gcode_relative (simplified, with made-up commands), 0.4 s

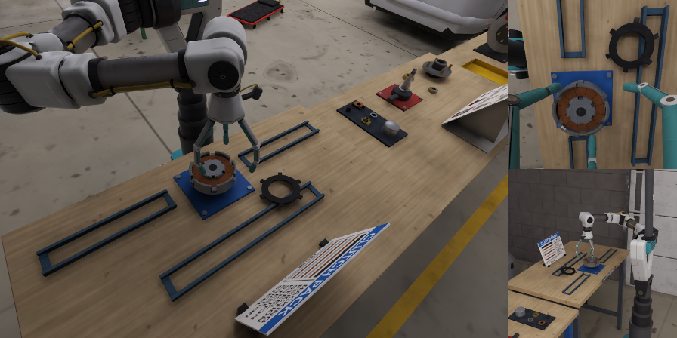R 503 -150 113, 2 1 -100, 86 -50 1, 123, tips 0 -68 200, 59 34 200, -59 34 200. Base. Camera 894 -401 621, -49 43 -76, 59 80 8

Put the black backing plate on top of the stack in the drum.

G91 G1 X61.2 Y72.8 Z-9.0 A0.4 B-4.4 C-4.8 S123.6
